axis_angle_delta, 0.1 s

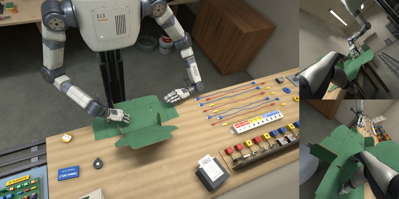R 324 -66 15, 1 3 -100, 10 99 3, 96, tips 15 -12 123, 21 104 125, 4 106 125, -12 107 122, -29 105 102. L 293 293 22, 9 -74 -67, -9 66 -75, 96, tips 15 12 123, 21 -104 125, 4 -107 125, -13 -107 122, -28 -103 103. Base. Camera 874 -139 1002, -52 26 -81, 35 93 7

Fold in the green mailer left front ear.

right position: -0.2 -0.1 -0.8; rotation: -0.89 0.45 0.12 1.7; thumb: 0.0 0.2 0.1; index: 0.0 0.2 0.0; middle: -0.1 0.3 0.1; ring: 0.0 0.0 0.0; little: 0.0 -0.1 0.0
left position: 0.5 -3.0 1.4; rotation: -0.05 -0.15 0.99 1.0; thumb: 0.0 0.0 0.0; index: 0.0 -0.2 0.0; middle: 0.0 0.0 0.0; little: 0.0 -0.1 -0.1
base: 0.0 0.0 0.0
